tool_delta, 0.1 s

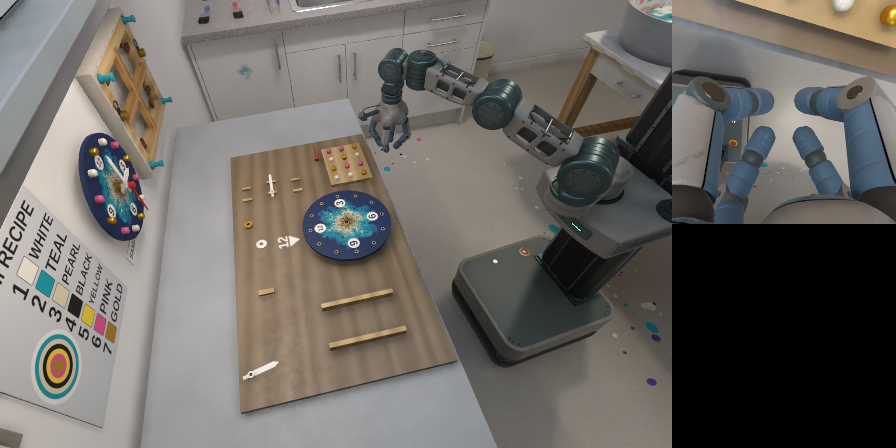R 125 763 955, -1 100 0, 31 0 95, 31, tips 0 -25 157, 26 0 158, 0 25 157, -25 0 158. Base. Camera 839, -5 77 63, 100 6 0

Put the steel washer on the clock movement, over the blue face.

R500500500500500500499t500499500i500500500m500501500r500500500 B500500511
